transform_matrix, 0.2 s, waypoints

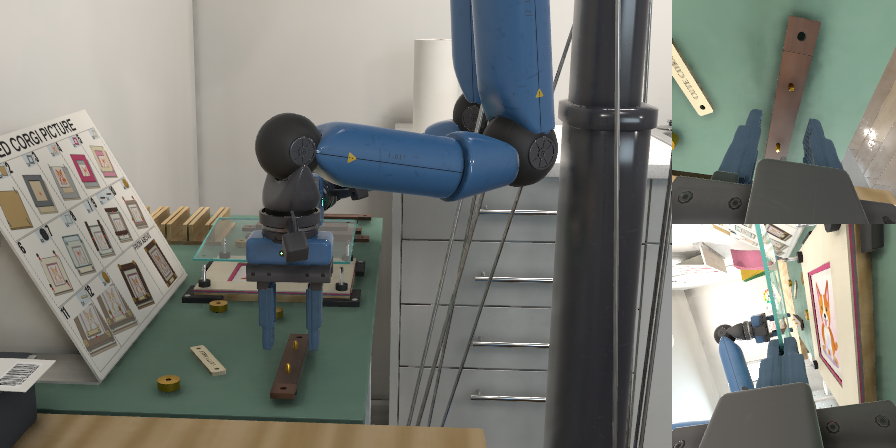R 357 -87 80, 21 97 -10, 0 -10 -99, 3. L 299 349 44, 0 0 -100, -100 0 0, 42. Base. Camera 176 1348 418, 7 -97 -23, -100 -7 0
right matrix: 0.978 -0.001 0.211 0.357 -0.210 -0.104 0.972 -0.087 0.021 -0.995 -0.102 0.080; gripper: 0.003
left matrix: 0.000 -1.000 -0.002 0.299 -1.000 0.000 0.002 0.349 -0.002 0.002 -1.000 0.044; gripper: 0.042
base: 0.000 0.000 0.000

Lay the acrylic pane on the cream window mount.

right matrix: 0.978 -0.006 0.210 0.357 -0.209 -0.100 0.973 -0.087 0.015 -0.995 -0.099 0.077; gripper: 0.000
left matrix: 0.000 -1.000 -0.003 0.300 -1.000 0.000 0.002 0.349 -0.002 0.003 -1.000 0.044
